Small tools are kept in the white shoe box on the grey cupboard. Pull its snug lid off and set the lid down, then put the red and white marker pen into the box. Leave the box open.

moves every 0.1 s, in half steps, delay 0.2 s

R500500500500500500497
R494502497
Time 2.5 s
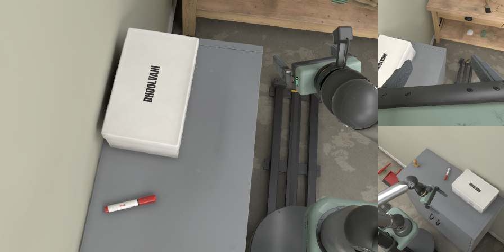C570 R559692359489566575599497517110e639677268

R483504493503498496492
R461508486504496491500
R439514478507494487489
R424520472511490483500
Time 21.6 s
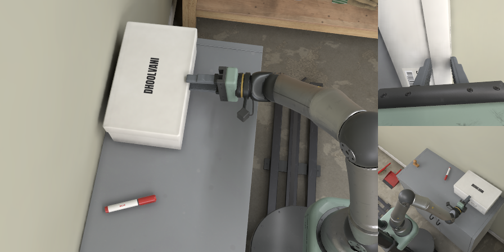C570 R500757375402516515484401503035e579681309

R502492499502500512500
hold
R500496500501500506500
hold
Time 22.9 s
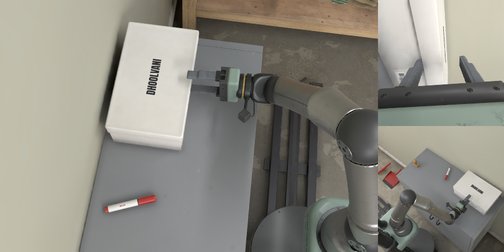C570 R500756375402509515491400501068e579682311

R477500503
R474500502
R477498503
R481498503
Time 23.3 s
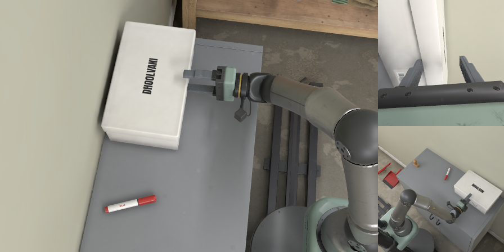C570 R497755376402509515491400501068e577683311

R485500501
R487498500
R488498499
hold
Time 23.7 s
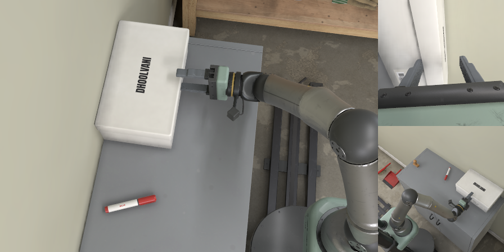C570 R493756377402510515490400501068e576683311

hold
R488496499
R484496499499500498500
R479496499498500492500
R478496500498498488500
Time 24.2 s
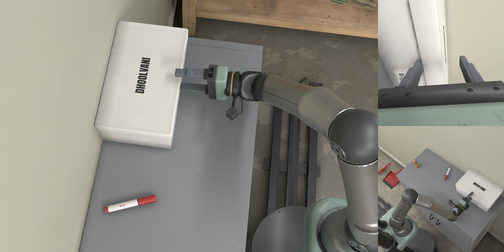C570 R493756377402511516489401502068e576683311

R477496499497498486500
R475496500498500483500
R475496500498500483500
R477496499498498483500
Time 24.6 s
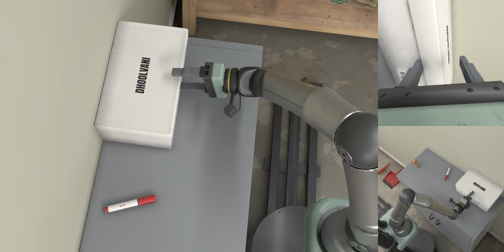C570 R492756377404525515476403504069e578681307

R477496499498498483500
R477496499498500483500e491500487
R477498499498500483500
R477498499498500483500
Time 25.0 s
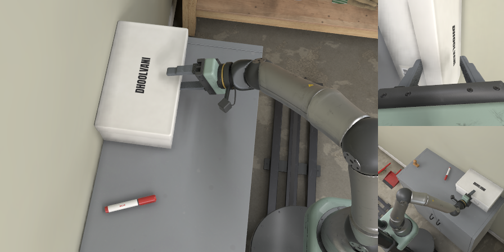C570 R490756377410542514458409507069e579679304

R478498498498500483500
R478498498499498485500
R481496499499498494500
hold
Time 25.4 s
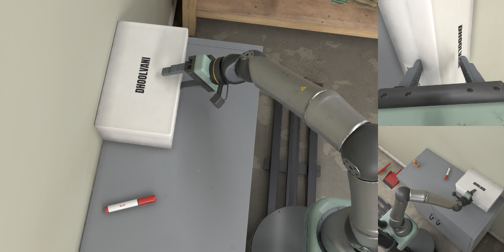C570 R489757377419558513443418509070e578679302

R484496499500500504500
hold
hold
R489494497
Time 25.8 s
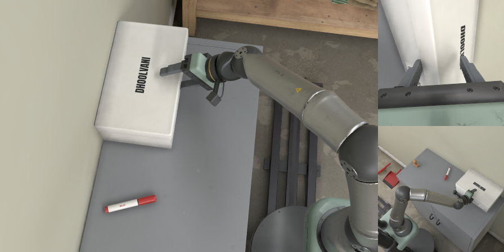C570 R489757378422561512440421509070e577680302

R494494497
R498492496501500511500
R503492496501500515500
R506492495501500520500
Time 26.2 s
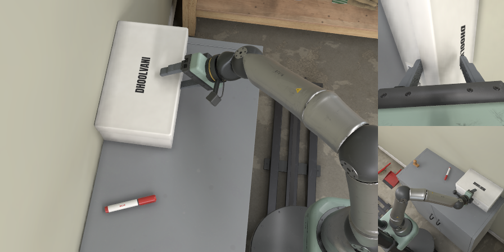C570 R489757377421560512441420509069e578679302

R510494497502500521494
R511494499504500525500
R511496499503500528490
R511498499503500528500
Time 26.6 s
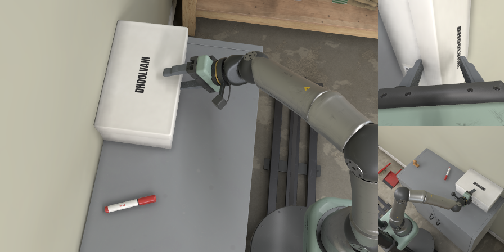C570 R490755377413548513453412507062e581679303

R509498500502500526494
R507502501503500523500
R504504500503500519500
R502504499501500511500
